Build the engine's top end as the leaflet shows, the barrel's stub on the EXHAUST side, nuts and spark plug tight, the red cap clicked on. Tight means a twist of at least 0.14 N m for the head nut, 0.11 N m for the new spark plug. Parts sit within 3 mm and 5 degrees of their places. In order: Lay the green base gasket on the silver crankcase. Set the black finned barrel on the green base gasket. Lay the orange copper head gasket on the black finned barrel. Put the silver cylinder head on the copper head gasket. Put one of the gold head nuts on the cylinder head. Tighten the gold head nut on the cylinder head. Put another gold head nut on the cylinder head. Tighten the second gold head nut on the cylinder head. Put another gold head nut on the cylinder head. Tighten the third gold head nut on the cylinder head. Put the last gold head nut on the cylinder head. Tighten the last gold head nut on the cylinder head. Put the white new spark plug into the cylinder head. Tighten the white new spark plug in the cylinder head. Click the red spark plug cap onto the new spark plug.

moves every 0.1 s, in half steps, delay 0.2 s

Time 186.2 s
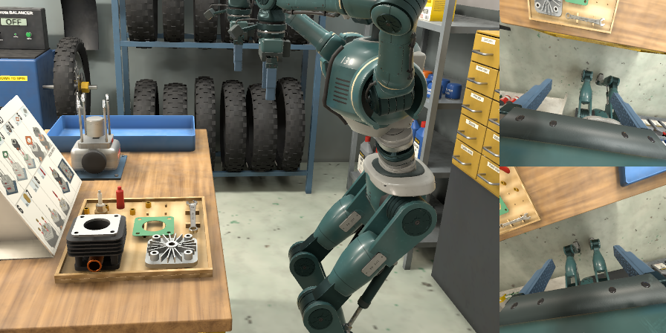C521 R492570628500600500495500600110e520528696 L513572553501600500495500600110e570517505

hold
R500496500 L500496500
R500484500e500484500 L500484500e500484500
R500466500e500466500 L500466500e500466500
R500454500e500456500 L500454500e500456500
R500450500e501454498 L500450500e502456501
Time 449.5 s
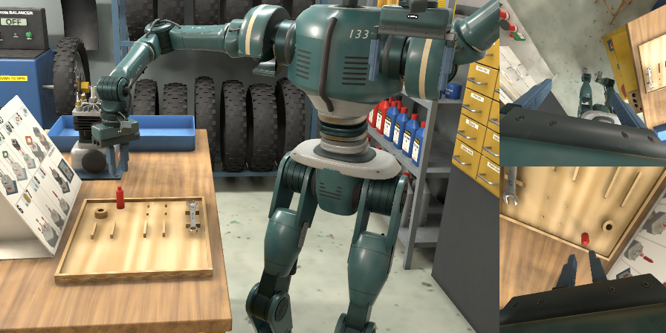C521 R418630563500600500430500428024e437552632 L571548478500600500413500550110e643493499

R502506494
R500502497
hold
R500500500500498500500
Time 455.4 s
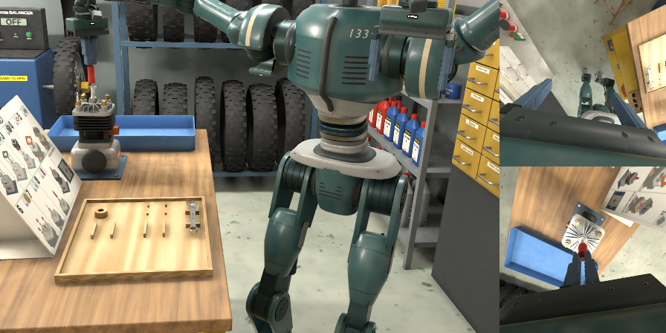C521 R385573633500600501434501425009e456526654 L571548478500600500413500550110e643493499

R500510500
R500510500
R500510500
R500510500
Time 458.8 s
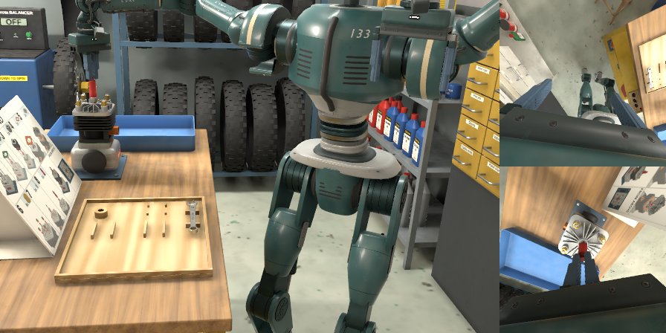C521 R385583633498600501434500425009e457527655 L572549478500600501413500550110e643493499

R499520502
R499512502
R500506500
R500500500
R502498501
hold
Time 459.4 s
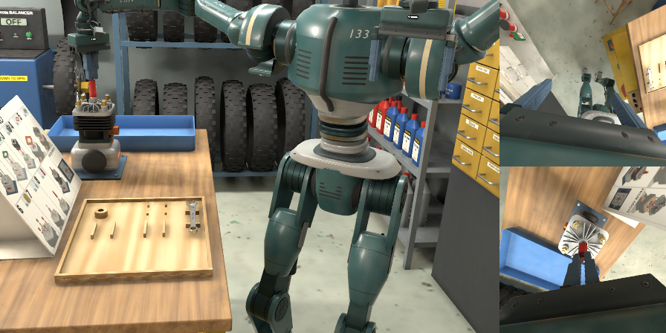C521 R385583633500600501434501425009e456527654 L571549478500600501413500550110e643493499

hold
hold
R502496501
hold
hold
R500500500500500500500
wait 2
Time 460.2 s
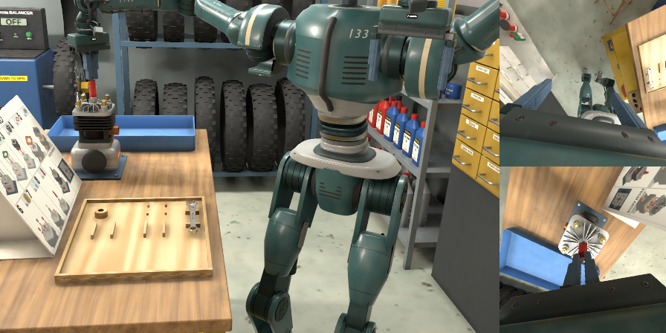C521 R385583633500600501434501425009e457527654 L571548478500600500413500550110e643493499

hold
R500500500500500500518
hold
hold
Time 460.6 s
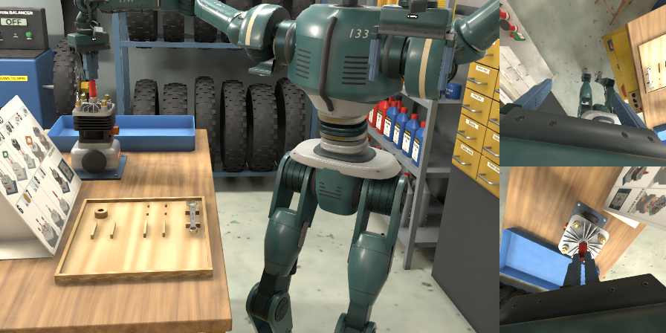C521 R385583633500600501434501425009e456527654 L571548478500600500413500550110e643493499

hold
R502490501500500500505
R502470501
R514454498501500498513
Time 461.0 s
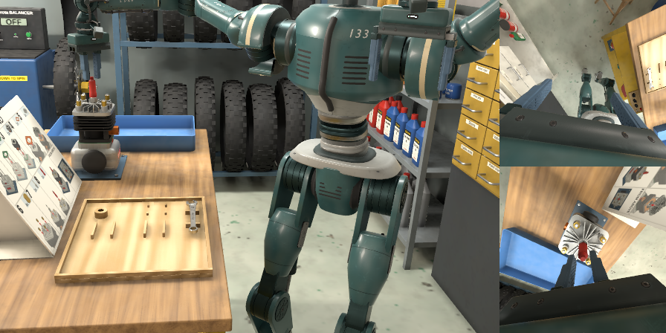C521 R385583633500600501434501425027e456527654 L571548478500600500413500550110e643493499

R539452490
R566462483500500500516
R587478478
R595492476500500500516e567480537
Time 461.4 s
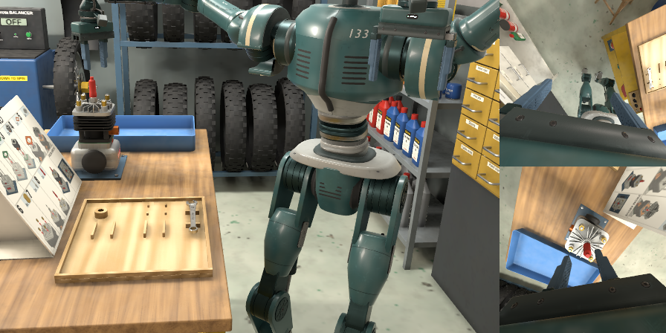C521 R390574632500600502434501425049e459523655 L571548478500600500413500550110e643493499

R599498474e566488534
R593498475498500499511e561490528
R580498480e551492521
R559500485500500497503e537494514
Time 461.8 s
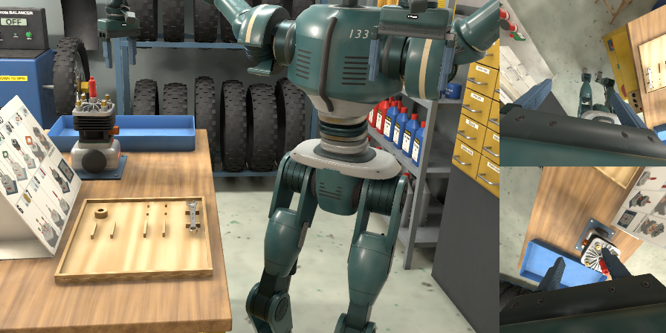C521 R411572626499600502434501425074e474518663 L571548478500600501413500550110e643493499

R539500490e523496509
R523500492
R513500495
R507500497
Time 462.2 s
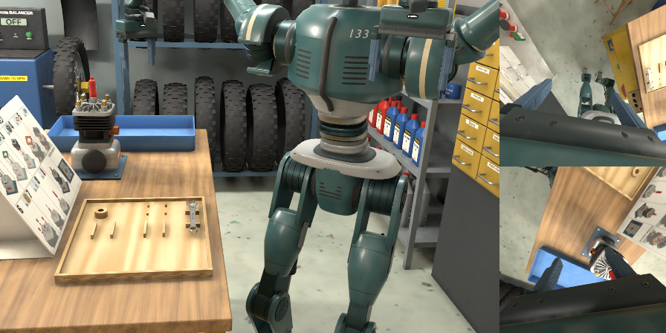C521 R422571623500600502434501425079e482517667 L571548478500600500413500550110e643493499

hold
R500500500
hold
hold
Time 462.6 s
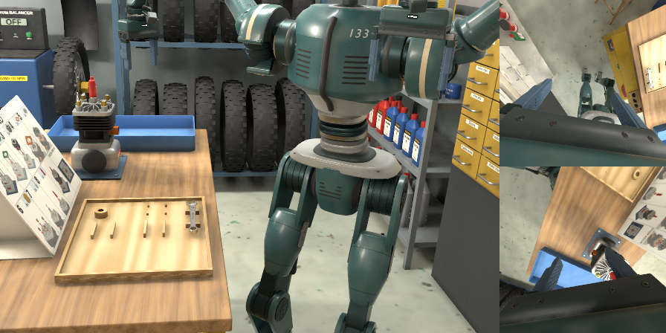C521 R424571623500600502434501425079e483517667 L571548478500600500413500550110e643493499

hold
hold
hold
hold
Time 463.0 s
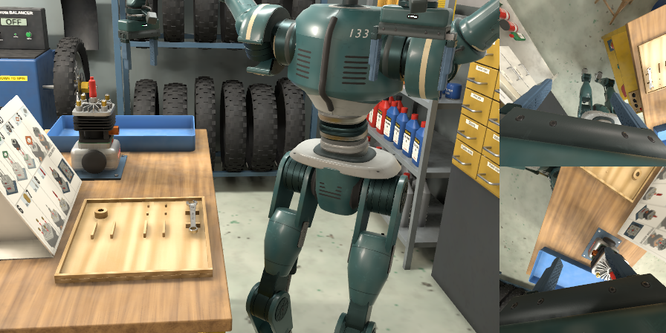C521 R424571623500600502434501425079e483517667 L571548478500600500413500550110e643493499

hold
hold
hold
hold
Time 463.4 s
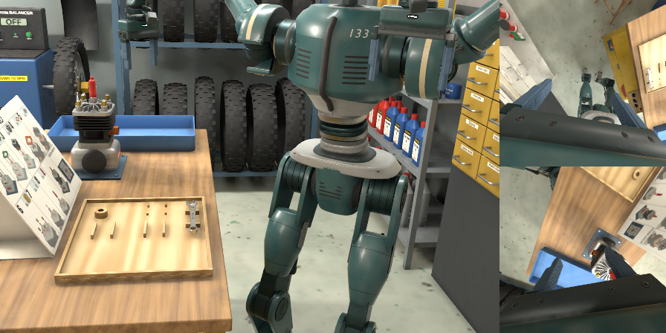C521 R424571623500600502434501425079e483517667 L571548478500600500413500550110e643493499

done
